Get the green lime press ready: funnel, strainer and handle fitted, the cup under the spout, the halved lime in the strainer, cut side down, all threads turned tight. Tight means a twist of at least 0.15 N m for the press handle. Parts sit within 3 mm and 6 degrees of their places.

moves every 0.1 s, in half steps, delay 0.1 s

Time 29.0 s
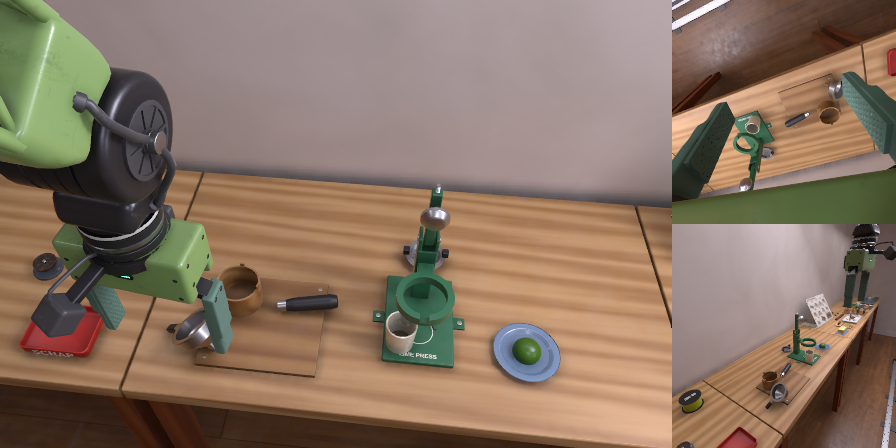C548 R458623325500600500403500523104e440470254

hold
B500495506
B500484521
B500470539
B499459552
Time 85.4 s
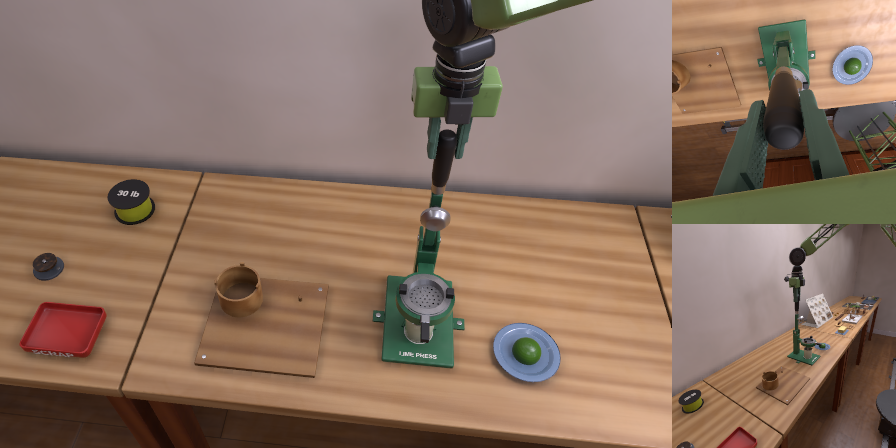C548 R538647413500600500600500493028e587524328

R500498500500580500500
R500498500500580500500
R500498500500580500500
R500498500500580500500
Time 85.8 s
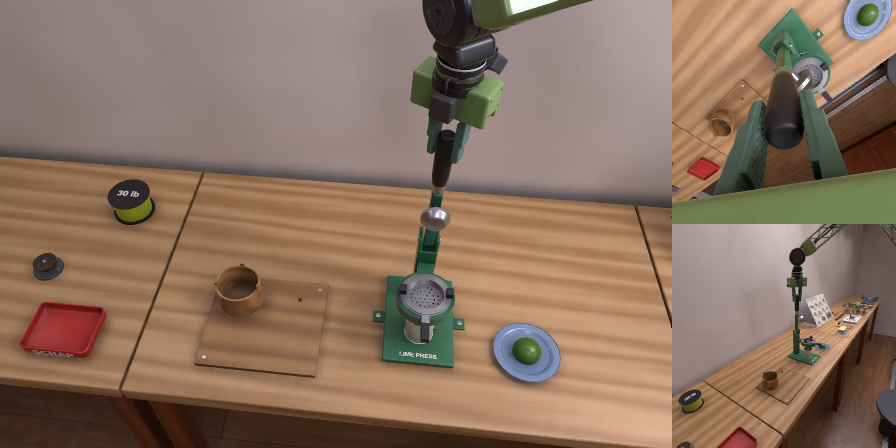C548 R538647413500600500573500432028e587524328

R499498501500580500500
R499498501500580500500
R500498500500580500500
R500498500500580500500
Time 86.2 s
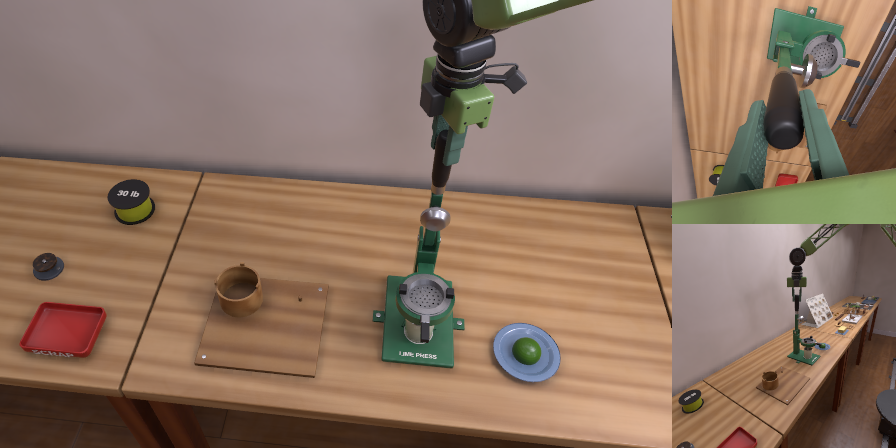C548 R538647413500600500529500404028e587524328

R500498500500580500500
R499498501500580500500
R499498501500580500500
R500498500500580500500
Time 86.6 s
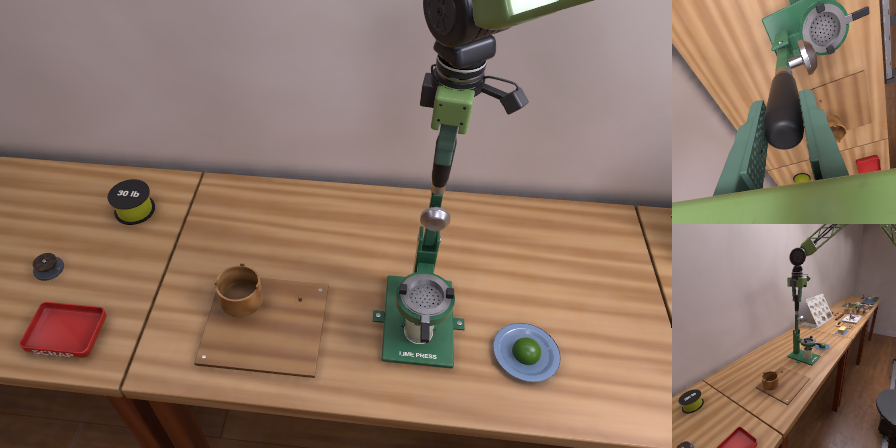C548 R538647413500600500469500405028e587524328

R500498500500580500500
R500498500500580500500
R500498500500580500500
R499498501500580500500
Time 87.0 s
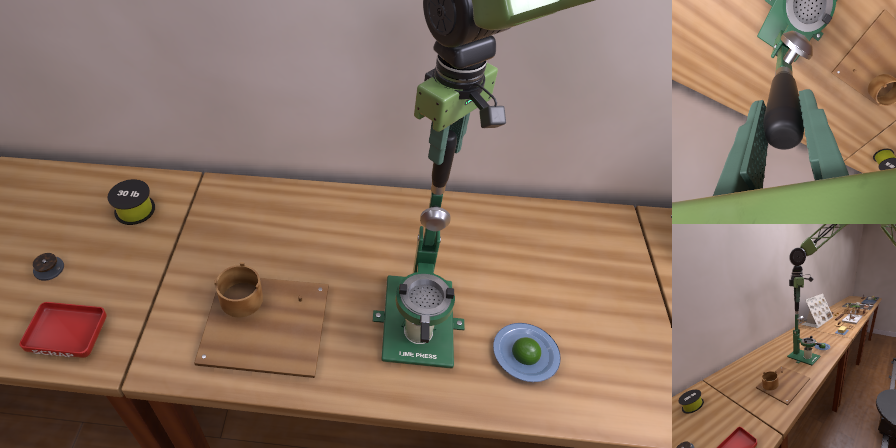C548 R538647413500600500420500440028e587523327

R500498500500580500500
R500498500500580500500
R500498500500580500500
R500498500500580500500
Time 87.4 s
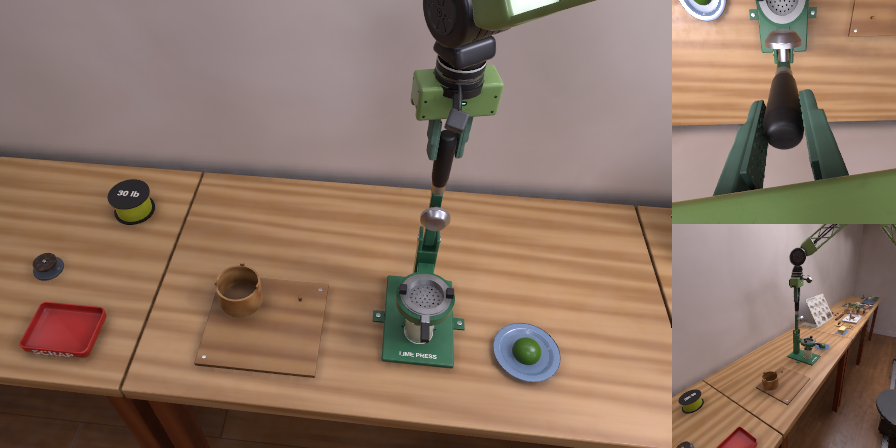C548 R538647413500600500400500503028e587523327

R500498500500580500500
R500498500500580500500
R500498500499580501500
R500498500499580501500
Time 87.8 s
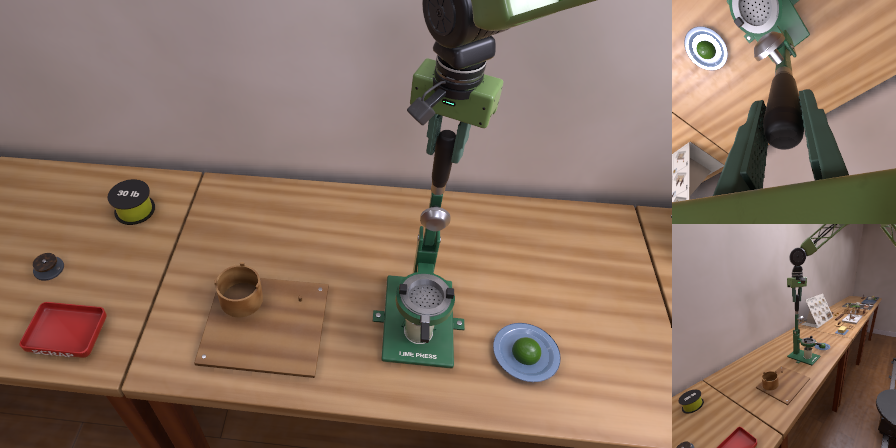C548 R538647413500600500420500560028e587523327

R500498500500578500500
R500498500500578500500
R500498500499580501500
R500496500500580500500
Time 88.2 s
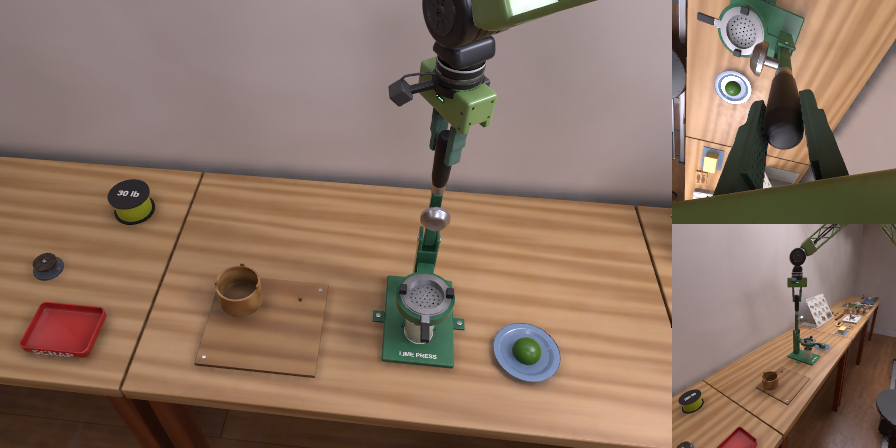C548 R538647413500600500467500595028e587524327

R500496500500580500500
R500496500499580501500
R500496500500580500500
R500496500500580500500
